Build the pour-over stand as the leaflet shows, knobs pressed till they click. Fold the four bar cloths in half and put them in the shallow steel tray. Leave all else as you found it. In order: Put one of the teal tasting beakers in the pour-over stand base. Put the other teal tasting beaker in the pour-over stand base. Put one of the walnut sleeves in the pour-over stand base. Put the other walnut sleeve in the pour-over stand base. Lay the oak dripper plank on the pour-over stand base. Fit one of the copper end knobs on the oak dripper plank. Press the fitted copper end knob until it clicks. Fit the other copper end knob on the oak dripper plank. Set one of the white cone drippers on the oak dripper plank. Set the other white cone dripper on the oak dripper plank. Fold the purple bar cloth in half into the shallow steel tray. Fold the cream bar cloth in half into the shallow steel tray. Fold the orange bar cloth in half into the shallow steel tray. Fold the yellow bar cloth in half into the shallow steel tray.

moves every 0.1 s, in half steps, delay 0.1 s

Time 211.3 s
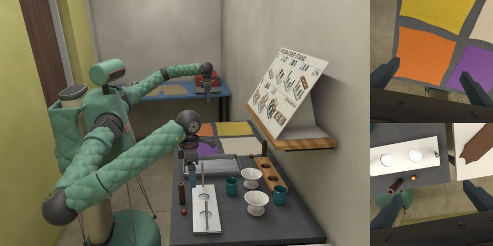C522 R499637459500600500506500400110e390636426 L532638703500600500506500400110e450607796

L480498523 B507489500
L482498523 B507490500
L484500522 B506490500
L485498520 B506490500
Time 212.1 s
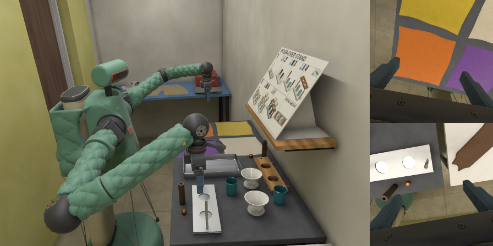C522 R504637451500600500506500400110e395636418 L532637702500600500506500400110e447609793

L487498517 B505492500
L486498515 B505493500
L489498512 B504494500
L490498514 B504494500
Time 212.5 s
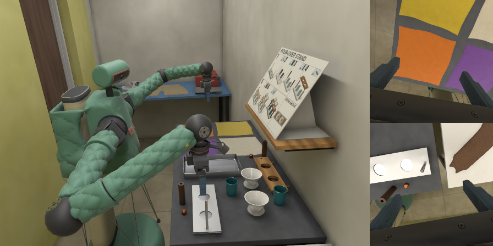C522 R507637449500600500506500400110e398636415 L532637702500600500506500400110e446610792

L490498514 B504494500
L489498512 B504494500
L491500511 B503495500
L491498511 B503496500
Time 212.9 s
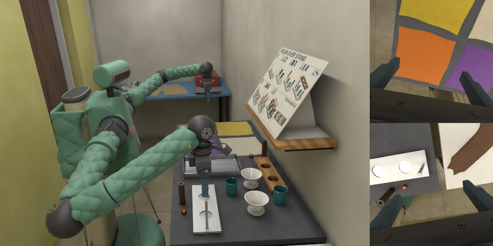C522 R508637446500600500506500400110e399636412 L532637702500600500506500400110e446610791

L492498509 B502496500
L494498508 B502497500
L494498506 B502497500
L494498506
